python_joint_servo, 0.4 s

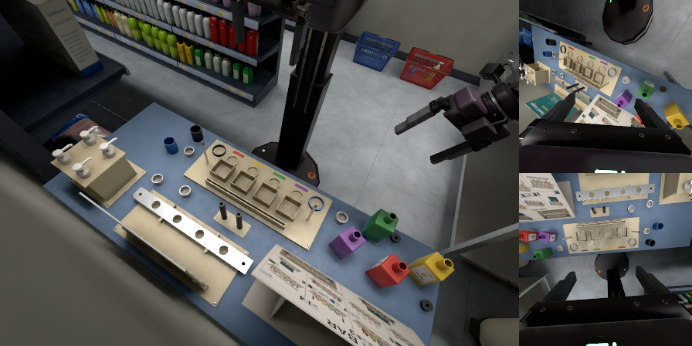R joints 156 -8 -134 93 -26 62 -158, 440 61 477, 0 0 -100, 0 -100 0, 110. L joints 60 106 -57 113 -74 31 120, 363 409 349, 16 -43 -89, -21 86 -46, 110. Torso joints 895. Base. Camera 825 272 719, -48 -25 -84, -53 85 4
right.servo_j([2.719, -0.135, -2.343, 1.632, -0.452, 1.074, -2.759])
right.gripper.move(0.110)
left.servo_j([1.041, 1.842, -1.003, 1.977, -1.289, 0.547, 2.095])
left.gripper.move(0.110)
torso.move(0.895)
base.move(0.000, 0.000, 0.000)

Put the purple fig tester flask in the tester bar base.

right.servo_j([2.720, -0.134, -2.342, 1.634, -0.452, 1.072, -2.759])
left.servo_j([1.314, 1.633, -1.341, 1.889, -1.286, 0.473, 2.068])
